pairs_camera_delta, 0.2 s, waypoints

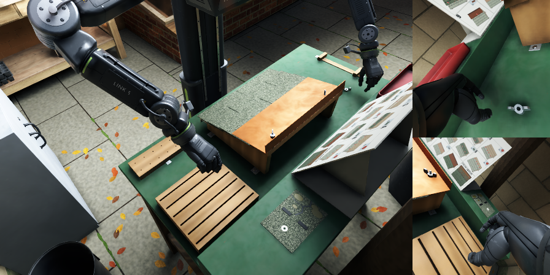R 4 77 754, 8 64 77, 84 37 -39, 29, tips 12 10 104, 13 68 105, 5 36 62, -8 34 56, -18 33 50. L 642 -207 1119, 8 64 76, -22 -73 64, 13, tips 13 -21 104, 12 -57 106, 5 -36 62, -8 -34 56, -18 -33 50. Base. Camera 1625, -8 -64 -76

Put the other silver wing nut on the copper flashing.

R: position x=+0 y=+0 z=+0 rotation rx=+0.0 ry=+0.1 rz=-0.1 thumb thumb_x=+0 thumb_y=+0 thumb_z=+0 index index_x=+0 index_y=+0 index_z=+0 middle middle_x=+0 middle_y=+0 middle_z=-1 ring ring_x=+0 ring_y=+0 ring_z=-1 little little_x=+0 little_y=+0 little_z=+0 | L: position x=-28 y=-11 z=+8 rotation rx=+0.4 ry=+2.9 rz=+3.4 thumb thumb_x=+0 thumb_y=+0 thumb_z=+0 index index_x=+0 index_y=+1 index_z=+0 middle middle_x=+0 middle_y=+0 middle_z=+0 ring ring_x=+0 ring_y=+0 ring_z=-1 little little_x=+0 little_y=+0 little_z=+0 | base forward=+0 left=+0 turn_left=+0.0
